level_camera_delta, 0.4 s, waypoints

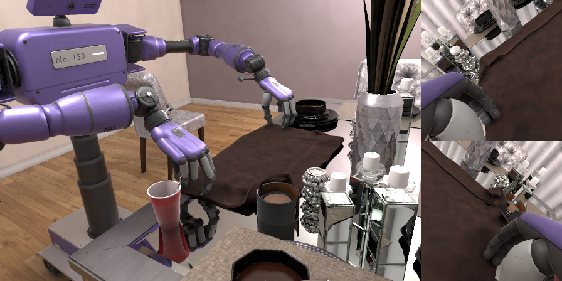R -105 539 947, -1 100 0, 85 0 -52, 54, tips 26 41 218, 42 122 219, 11 122 219, -17 71 116, -38 69 104. L 309 539 1538, -1 100 0, -77 -1 64, 54, tips 26 -42 218, 41 -122 220, 11 -122 219, -17 -70 116, -38 -68 104. Camera 568, -3 37 93, 100 8 0

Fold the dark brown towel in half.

R499500500500500500501t500500500i499501500m500500500r500500500l501500499 L500500501500500500501t500500500i500499500m501500500r500500500l500500500
